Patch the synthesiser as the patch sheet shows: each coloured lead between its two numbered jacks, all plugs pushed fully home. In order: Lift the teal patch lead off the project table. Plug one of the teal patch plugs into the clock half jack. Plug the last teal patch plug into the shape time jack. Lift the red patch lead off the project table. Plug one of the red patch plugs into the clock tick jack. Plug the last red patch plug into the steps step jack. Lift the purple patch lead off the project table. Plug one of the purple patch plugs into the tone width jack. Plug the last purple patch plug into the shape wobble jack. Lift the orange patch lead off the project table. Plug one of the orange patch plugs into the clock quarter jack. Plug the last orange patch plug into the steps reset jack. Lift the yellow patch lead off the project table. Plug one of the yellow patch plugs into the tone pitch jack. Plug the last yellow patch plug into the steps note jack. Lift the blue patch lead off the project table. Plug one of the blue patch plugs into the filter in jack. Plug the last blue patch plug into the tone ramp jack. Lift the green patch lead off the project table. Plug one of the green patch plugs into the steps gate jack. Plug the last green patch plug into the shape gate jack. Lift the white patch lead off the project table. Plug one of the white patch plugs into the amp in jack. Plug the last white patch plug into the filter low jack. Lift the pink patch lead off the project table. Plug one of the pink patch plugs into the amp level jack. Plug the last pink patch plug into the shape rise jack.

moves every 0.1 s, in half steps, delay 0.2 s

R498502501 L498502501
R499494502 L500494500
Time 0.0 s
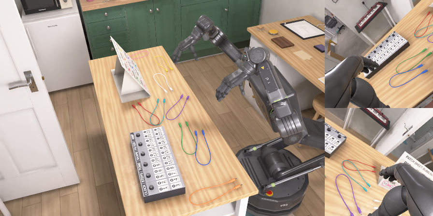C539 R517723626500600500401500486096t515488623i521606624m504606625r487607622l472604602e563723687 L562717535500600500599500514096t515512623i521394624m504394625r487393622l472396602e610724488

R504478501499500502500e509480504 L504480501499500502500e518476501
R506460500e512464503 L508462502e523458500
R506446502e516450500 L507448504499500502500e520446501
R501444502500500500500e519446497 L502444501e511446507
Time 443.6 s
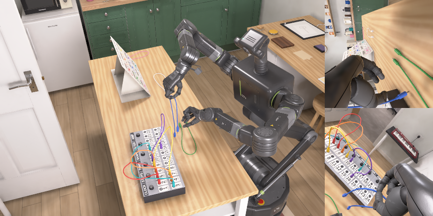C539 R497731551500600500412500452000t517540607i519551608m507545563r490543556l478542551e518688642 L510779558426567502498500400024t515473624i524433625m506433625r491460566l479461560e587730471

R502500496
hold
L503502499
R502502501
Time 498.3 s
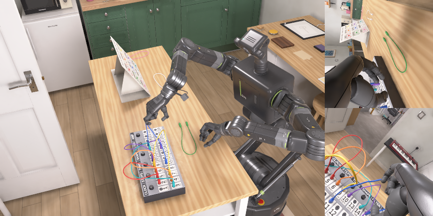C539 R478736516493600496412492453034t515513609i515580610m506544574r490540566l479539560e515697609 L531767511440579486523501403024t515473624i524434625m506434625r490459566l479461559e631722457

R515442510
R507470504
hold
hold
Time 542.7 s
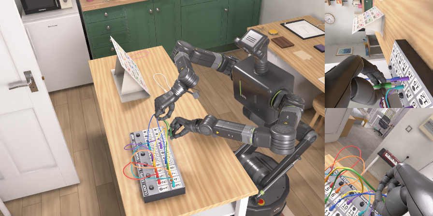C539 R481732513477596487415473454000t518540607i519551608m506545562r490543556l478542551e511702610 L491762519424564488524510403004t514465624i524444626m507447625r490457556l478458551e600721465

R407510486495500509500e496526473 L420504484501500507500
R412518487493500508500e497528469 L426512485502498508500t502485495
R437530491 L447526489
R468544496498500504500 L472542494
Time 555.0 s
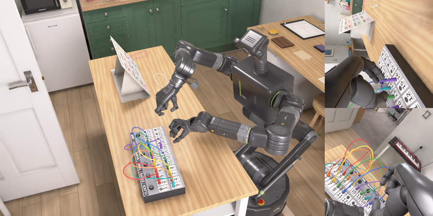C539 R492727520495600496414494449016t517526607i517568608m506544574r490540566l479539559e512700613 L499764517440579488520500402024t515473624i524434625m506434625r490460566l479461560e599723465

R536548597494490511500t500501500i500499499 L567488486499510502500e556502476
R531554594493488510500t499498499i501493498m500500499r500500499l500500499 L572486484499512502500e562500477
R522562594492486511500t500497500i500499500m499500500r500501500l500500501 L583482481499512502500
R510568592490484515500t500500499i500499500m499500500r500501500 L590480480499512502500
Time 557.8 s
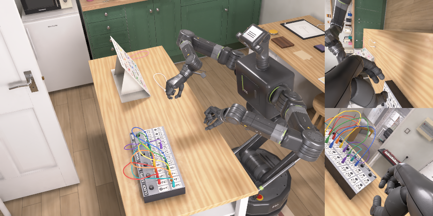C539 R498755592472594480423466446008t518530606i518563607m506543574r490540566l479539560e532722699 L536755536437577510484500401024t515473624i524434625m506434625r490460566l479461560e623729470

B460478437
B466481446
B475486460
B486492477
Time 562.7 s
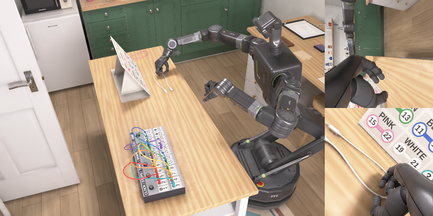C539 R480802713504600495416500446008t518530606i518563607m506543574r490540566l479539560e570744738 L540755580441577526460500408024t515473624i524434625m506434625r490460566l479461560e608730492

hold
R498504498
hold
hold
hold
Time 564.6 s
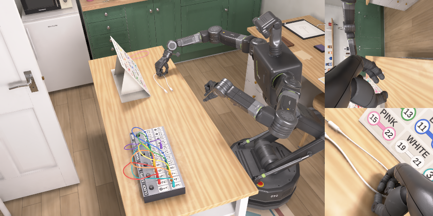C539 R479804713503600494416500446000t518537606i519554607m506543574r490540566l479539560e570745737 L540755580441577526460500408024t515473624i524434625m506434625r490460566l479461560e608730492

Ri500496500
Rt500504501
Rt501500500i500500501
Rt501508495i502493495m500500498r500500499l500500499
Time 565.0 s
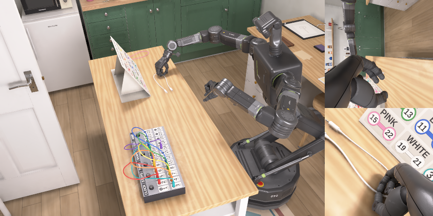C539 R479804713503600494416500446000t517537606i519552608m506543574r490540566l479539560e570745737 L540755580441577526460500408024t515473624i524434625m506434625r490460566l479461560e608730492

Rt502516490i503485490m500500497r500500497l501500497
Rt503521486i504481485
Ri501482486m500500497r500500497
Ri503482486m500500497r500500497l501500497
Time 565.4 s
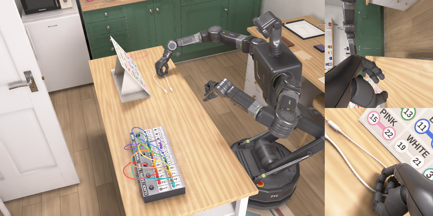C539 R479804713503600494416500446000t518538606i521551607m506543572r490540564l479539558e570745737 L540755580441577526460500408024t515473624i524434625m506434625r490460566l479461560e608730492

Rt503521486m500500497
Rm500500497r500500497
Rm500500497r500500497l500500498
Rm500500497l500500498
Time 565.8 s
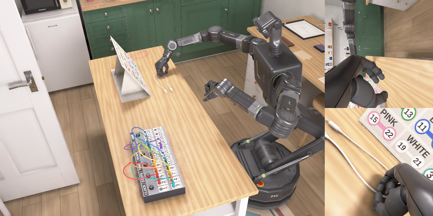C539 R480804713503600494416500446000t518538606i520551607m506543568r490540561l479539555e570745738 L540755580441577526460500408024t515473624i524434625m506434625r490460566l479461560e608730492

Rm500500497r500501497
Rm500500497l500501498
R496502500m500501498
R496492500m500501498r499501499
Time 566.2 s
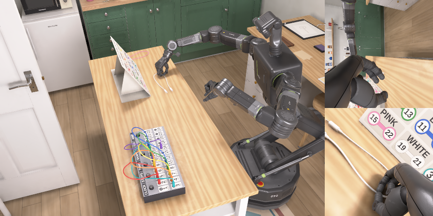C539 R480804713503600494416500446000t518538606i520551607m506543565r491540558l479539553e570745738 L540755580441577526460500408024t515473624i524434625m506434625r490460566l479461560e608730492

R496464500l500501499
R498426498t503522485i504481485m500501499r499502499
R498424498l500501500
R498460498l500501500
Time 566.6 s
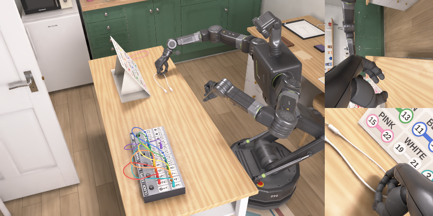C539 R479799713504600495416500446000t517539607i519551608m506544563r490541557l478541551e570743738 L540755580441577526460500408024t515473624i524434625m506434625r490460566l479461560e608730492

R496494500
hold
hold
hold
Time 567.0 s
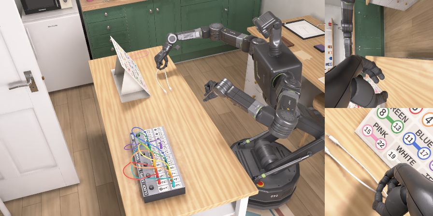C539 R479791713504600495416500446000t517539607i519551608m506545562r490543556l478542551e571740738 L540755580441577526460500408024t515473624i524434625m506434625r490460566l479461560e608730492

R498490480
R498474460500500502500
R497458440i505480484
R498450430500500504500e513470509
R499448424500500504500e508466505
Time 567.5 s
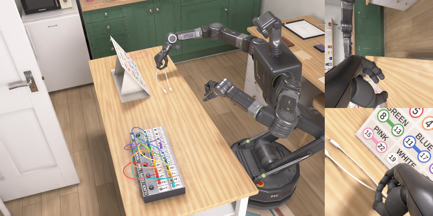C539 R480788709503600494416499446000t517539607i519551608m506545562r490543556l478542551e571739738 L540755580441577526460500408024t515473624i524434625m506434625r490460566l479461560e608730492

R499446424500500504500t504522484e508472503 L498504498
R499442424498500504500e504468498
R498442428498500504500e502468496
R498434438500500504500
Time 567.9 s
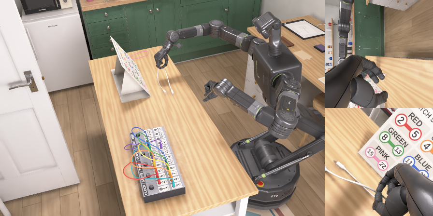C539 R480777694500600494416497446000t517539607i519550608m506545562r490543556l478542551e570733737 L540755580441577526460500408024t515473624i524434625m506434625r490460566l479461560e608730492

R499426446499498506500 L496506498
R498416460499500506500
R499414470497500506500
R498410476497500506500
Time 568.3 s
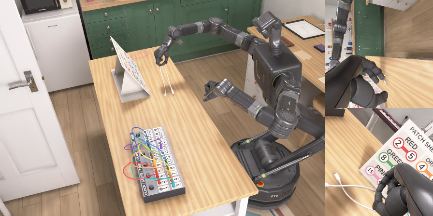C539 R481763681496600493416493446000t517539607i519550608m506545562r490543556l478542551e567726733 L540755580441577526460500408024t515473624i524434625m506434625r490460566l479461560e608730492

R498410478499500506500e512462497
R498410478499500506500e511454493
R498412476499500508500
R500414474499500508500
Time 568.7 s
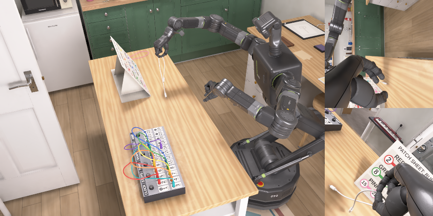C539 R481744676492599492416489446000t517539607i519550608m506545562r490543556l478542551e566720730 L540755580441577526460500408024t515473624i524434625m506434625r490460566l479461560e608730492

R505420470499502506500 L496506498
R522442454500508500500
R540468435502516496500e520458498
R551490424503520494500e522460500
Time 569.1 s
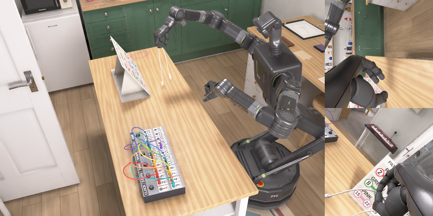C539 R482725671487599491417484447000t517539607i519551608m506545562r490543556l478542551e566712725 L540755580441577526460500408024t515473624i524434625m506434625r490460566l479461560e608730492

R555498421503520492500e520462496
R553502422503520492500e515464489 L498504498
R553502422503520492500e512462481
R555502423503520492500e510460475
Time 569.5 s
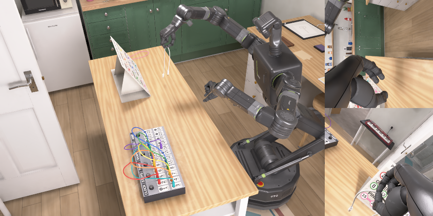C539 R492721657489599494410487458000t517539607i519550608m506545562r490543556l478542551e567704722 L540755580441577526460500408024t515473624i524434625m506434625r490460566l479461560e608730492

R555502421503520492500e511458469
R555500423503520492500
R555500423503522492500 L498504498
R553502422501522492500
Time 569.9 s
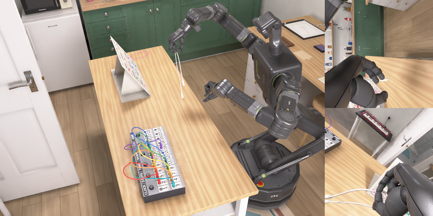C539 R506721640494600497404493473000t517539607i519550608m506545562r490543556l478542551e568694711 L540755580441577526460500408024t515473624i524434625m506434625r490460566l479461560e608730492

R551502424501520492500t504523484
R542502439503514492500e514464459 L496504496
R528502456503510494500
R512502477i505480483
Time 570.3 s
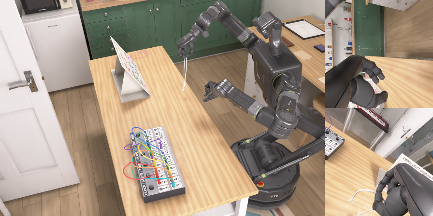C539 R517721627498600499401498486000t517539607i519550608m506545562r490543556l478542551e567689702 L541756580441577526460500408024t515473624i524434625m506434625r490460566l479461560e608730492

hold
hold
hold
hold
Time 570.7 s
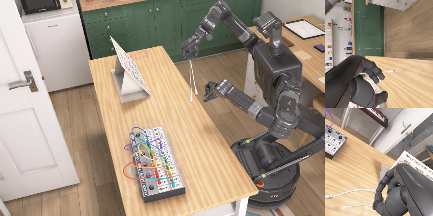C539 R521721621500600500400500491000t517539608i519550608m506545562r490543556l478542551e568686696 L540756580441577526460500408024t515473624i524434625m506434625r490460566l479461560e608730492

hold
L496504498
R498502496 L494504495
L493504493
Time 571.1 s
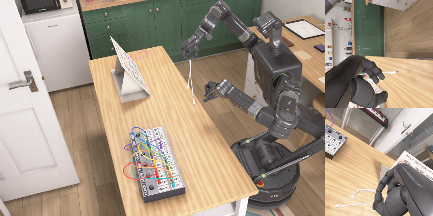C539 R521720621500600500400500490000t517539608i519550608m506545562r490543556l478542551e568686696 L540756580441577526460500408024t515473624i524434625m506434625r490460566l479461560e608730492

L494504495
hold
hold
hold
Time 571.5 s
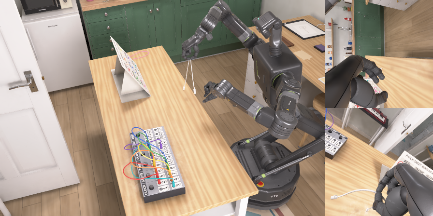C539 R521720621500600500400500490000t517539608i519550608m506545562r490543556l478542551e568686696 L540756580441577526460500408024t515473624i524434625m506434625r490460566l479461560e608731492

R496502496
hold
hold
hold
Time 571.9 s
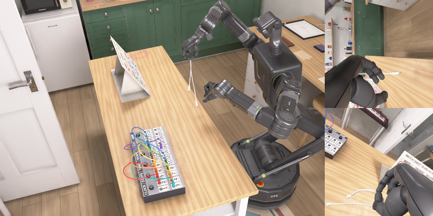C539 R521720621500600500400500490000t517539608i519550608m506545562r490543556l478542551e568686696 L540756580441577526460500408024t515473624i524434625m506434625r490460566l479461560e608731492

hold
B501500501
B506502509
B515505523
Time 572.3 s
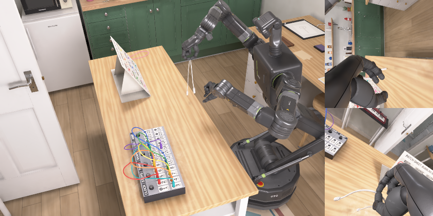C539 R521720621500600500400500490000t517539608i519550608m506545562r490543556l478542551e568686696 L540756580441577526460500408024t515473624i524434625m506434625r490460566l479461560e608731492

B526509540
B535513553
B542516565
R502500490 B544518572
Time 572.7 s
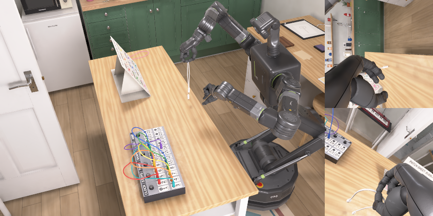C539 R515720609500600500402500483000t517539608i519550608m506545562r490543556l478542551e552686682 L536756569439577521467500406024t515473624i524434625m506434625r490460566l479461560e612731484

B546518575
B542517568
B535513557
B526510544
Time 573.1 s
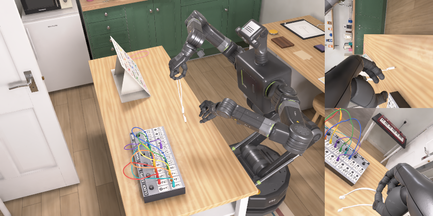C539 R503721573501600501406501465000t517539608i519551608m506545562r490543556l478542551e531685662 L532757538437577510485501401024t515473624i524434625m506434625r490460566l479461560e622730473

B517507529
B508504513
hold
hold
